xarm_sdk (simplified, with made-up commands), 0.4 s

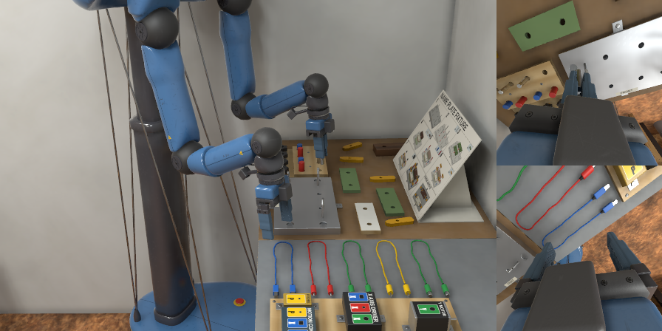R 475 -329 139, 13 -4 -99, -4 -100 4, 94. L 415 138 130, 10 -2 -99, -8 -100 1, 11. Base. Camera 1046 -1546 964, -42 79 -44, 89 46 -3
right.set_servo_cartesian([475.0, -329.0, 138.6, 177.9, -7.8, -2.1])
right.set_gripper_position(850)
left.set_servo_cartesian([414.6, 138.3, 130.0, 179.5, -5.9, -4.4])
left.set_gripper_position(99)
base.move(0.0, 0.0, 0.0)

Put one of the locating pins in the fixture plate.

right.set_servo_cartesian([475.4, -329.0, 138.5, 178.0, -7.8, -2.1])
left.set_servo_cartesian([448.6, 51.7, 112.4, 180.0, -1.3, -4.4])
left.set_gripper_position(4)
base.move(-0.1, 0.0, 0.0)
